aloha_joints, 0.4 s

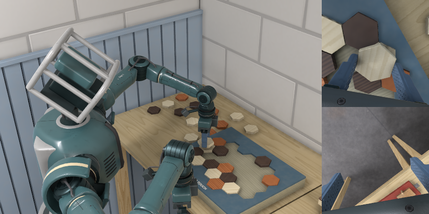R joints 116 66 -91 126 -68 102 -117, 330 -252 264, 0 0 -100, 0 100 0, 110. L joints 100 60 -111 94 94 -78 16, 476 346 91, -1 1 -100, 29 96 1, 57. Torso joints 424. Base. Camera 274 -1179 1153, 2 86 -51, 100 -4 -4
[1.742, 1.041, -1.930, 1.641, 1.640, -1.369, 0.281, 0.52, 2.023, 1.148, -1.583, 2.206, -1.178, 1.777, -2.044, 1.00, 0.424, 0.000, 0.000, 0.000]

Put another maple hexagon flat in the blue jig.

[1.700, 0.770, -1.869, 1.465, 1.675, -1.381, 0.525, 0.43, 2.021, 1.149, -1.585, 2.208, -1.181, 1.775, -2.044, 1.00, 0.426, 0.000, 0.000, 0.000]
